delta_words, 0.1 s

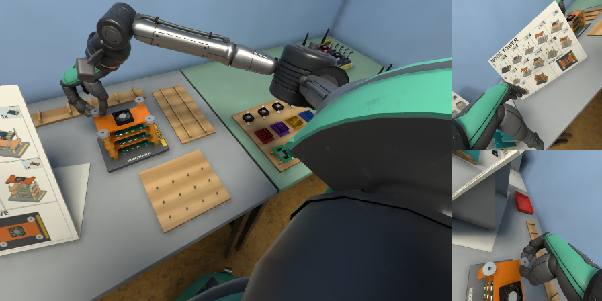R -274 363 390, -1 100 0, -100 -1 9, 14, tips 15 33 124, 24 62 125, 6 62 124, -10 40 58, -21 41 53. L -494 270 -116, 0 100 0, 29 0 -96, 96, tips 15 12 123, 21 -106 124, 4 -106 125, -13 -107 122, -28 -104 102. Base. Head -46 46. Camera 483, 7 78 62, 100 -9 0

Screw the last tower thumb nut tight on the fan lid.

R left 1 up 1 cw 23 close 14t501508498i499495499m500497499r500501499l500500499 L right 0 B500500500
